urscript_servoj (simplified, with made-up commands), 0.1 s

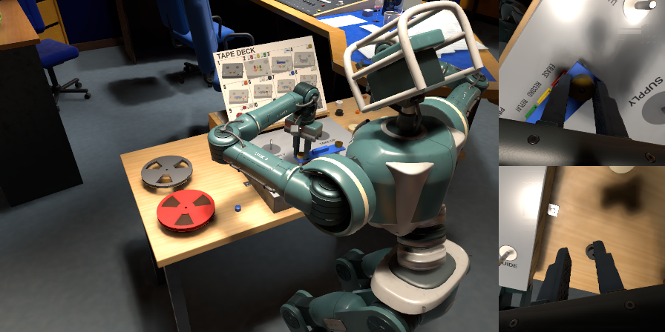R joints 104 85 -85 115 -80 107 17, 349 -401 177, 0 0 -100, 26 -97 0, 26. L joints 92 12 -81 106 -85 98 -164, 355 -24 134, 0 0 -100, 98 20 0, 26. Torso joints 266. Base. Camera -332 768 838, 62 -52 -59, -65 -76 -2
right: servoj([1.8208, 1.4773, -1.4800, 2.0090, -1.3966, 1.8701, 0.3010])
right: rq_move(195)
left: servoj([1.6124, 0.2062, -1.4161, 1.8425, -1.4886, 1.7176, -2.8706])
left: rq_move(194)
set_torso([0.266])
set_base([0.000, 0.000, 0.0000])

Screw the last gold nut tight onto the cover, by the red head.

left: servoj([1.6126, 0.2035, -1.4164, 1.8411, -1.4887, 1.7171, -2.8693])
left: rq_move(159)
